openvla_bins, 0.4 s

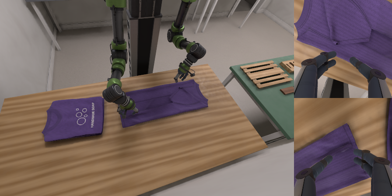R -122 93 857, -10 48 87, -99 -13 -4, 52, tips 0 -35 146, 12 34 146, -12 34 146. L 238 -136 983, -8 53 84, -80 47 -37, 33, tips 0 25 145, 12 -25 147, -12 -24 146. Base. Camera 1663, 8 -53 -84

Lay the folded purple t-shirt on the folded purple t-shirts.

138 133 140 126 103 80 104 128 128 128 128 128 128 128 128 128 132 125 134 127 135 139 67 128 128 128 128 128 128 128 128 128 128 128 128
